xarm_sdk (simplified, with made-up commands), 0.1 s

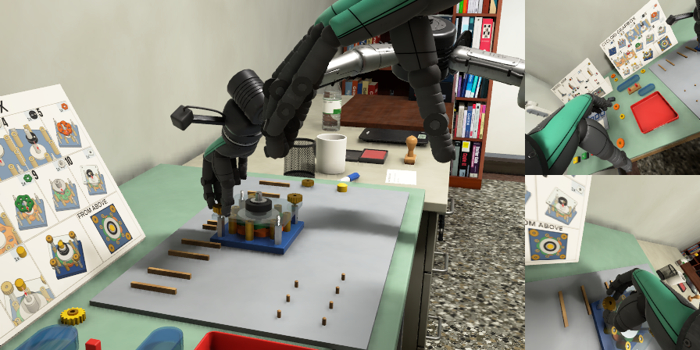R 672 -177 78, 0 0 -100, 59 -81 0, 26, tips 14 26 124, 24 68 125, 5 66 125, -10 40 63, -21 39 57. L 423 292 307, 0 0 -100, -100 0 0, 96, tips 15 12 123, 21 -106 124, 4 -106 125, -13 -107 122, -28 -104 102. Base. Camera 401 732 408, 21 -94 -28, -98 -22 1
right.set_servo_cartesian([671.9, -177.0, 78.0, 180.0, 0.3, 36.1])
right.set_gripper_position(228)
right.move_thumb(13.6, 26.2, 124.0)
right.move_index(24.0, 67.8, 124.9)
right.move_middle(5.5, 66.1, 124.8)
right.move_ring(-10.0, 39.9, 63.1)
right.move_little(-21.4, 39.2, 57.0)
left.set_servo_cartesian([423.0, 292.4, 306.8, -180.0, 0.0, -90.0])
left.set_gripper_position(850)
left.move_thumb(15.1, 12.0, 123.1)
left.move_index(21.1, -105.7, 124.2)
left.move_middle(4.0, -106.2, 125.3)
left.move_ring(-12.5, -106.9, 121.6)
left.move_little(-28.1, -104.4, 102.2)
base.move(0.0, 0.0, 0.0)

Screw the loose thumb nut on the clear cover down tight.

right.set_servo_cartesian([671.1, -177.1, 77.5, 180.4, 0.0, 64.1])
right.move_thumb(13.5, 26.4, 123.9)
right.move_index(24.0, 66.5, 124.9)
right.move_middle(5.5, 66.3, 124.8)
right.move_ring(-10.1, 40.0, 62.4)
right.move_little(-20.9, 39.7, 56.8)
left.set_servo_cartesian([423.0, 292.4, 307.0, -180.0, 0.0, -90.0])
base.move(0.1, 0.1, 0.0)
